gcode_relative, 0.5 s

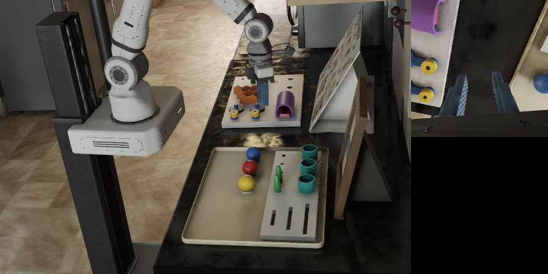R 497 -26 131, -1 0 -100, 43 -90 -1, 30. Base. Camera 871 -1664 939, -29 83 -48, 96 27 -11

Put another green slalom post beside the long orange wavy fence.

G91 G1 X37.3 Y-115.4 Z-4.0 A0.3 B-0.1 C7.0 S30.4
